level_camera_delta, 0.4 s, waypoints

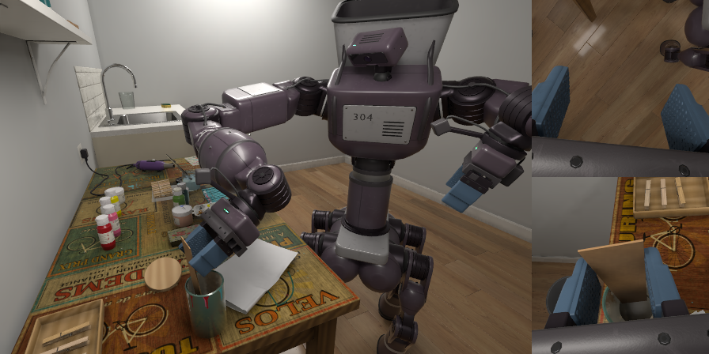R -122 289 392, -72 50 -48, -56 -1 83, 41. L 365 227 495, -35 91 24, 57 0 82, 84. Camera 450, -1 35 94, 100 2 0

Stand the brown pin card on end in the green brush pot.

R498512499500500500498 L500500500
